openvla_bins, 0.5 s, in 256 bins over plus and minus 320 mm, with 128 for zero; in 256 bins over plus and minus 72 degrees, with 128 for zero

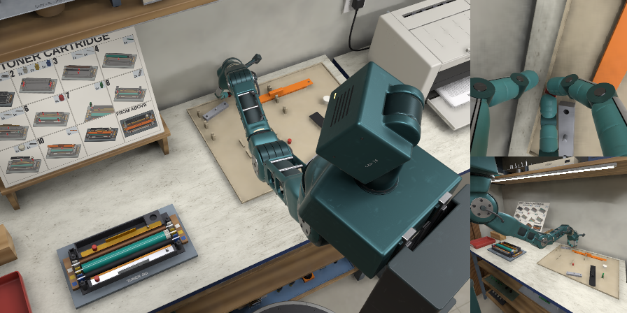R -16 -206 1662, -9 27 96, 15 96 -25, 14, tips 0 -21 152, 6 4 150, -15 9 152. Base. Camera 1252, 3 -60 -80

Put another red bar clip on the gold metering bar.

128 125 123 128 128 128 17 128 128 128 128 128 128 128 128 128 128 128 128
